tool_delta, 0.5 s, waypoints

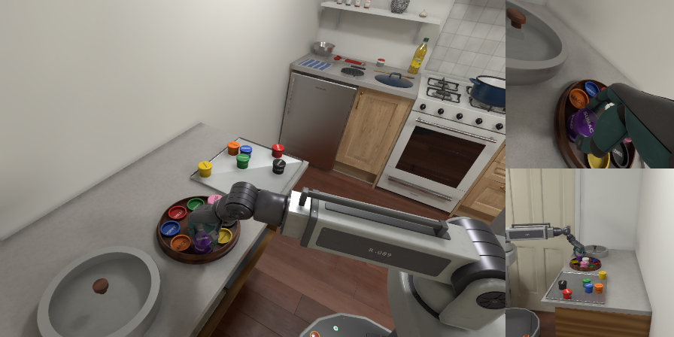R -87 644 514, 0 100 0, -84 0 54, 47, tips 15 15 122, 24 76 123, 6 77 123, -8 28 64, -17 31 56. Camera 1565, 5 60 80, 100 -9 0

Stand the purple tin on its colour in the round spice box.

R499500502500500500504t500498500i500503500m500503500r500500500l500500500
